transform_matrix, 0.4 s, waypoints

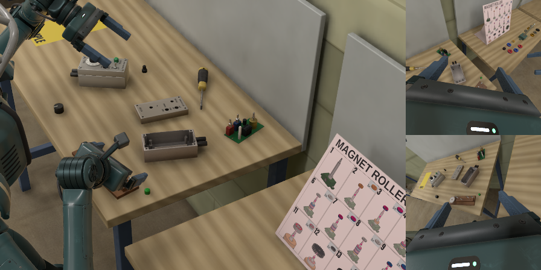R 365 -84 266, 43 72 -55, 71 -64 -29, 110. L 384 220 371, 76 -37 -54, -48 -88 -7, 110. Base. Camera 327 -1212 1247, 15 76 -63, 98 -18 2
right matrix: 0.557 0.714 0.425 0.365 0.270 -0.639 0.720 -0.084 0.786 -0.286 -0.549 0.266; gripper: 0.110
left matrix: 0.450 -0.476 0.755 0.384 -0.313 -0.876 -0.366 0.220 0.836 -0.072 -0.544 0.371; gripper: 0.110
base: 0.000 0.000 0.000

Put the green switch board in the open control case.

right matrix: 0.556 0.714 0.426 0.365 0.270 -0.639 0.720 -0.083 0.786 -0.285 -0.549 0.267
left matrix: 0.449 -0.476 0.756 0.383 -0.313 -0.876 -0.366 0.221 0.837 -0.072 -0.543 0.372
base: 0.060 -0.029 0.016
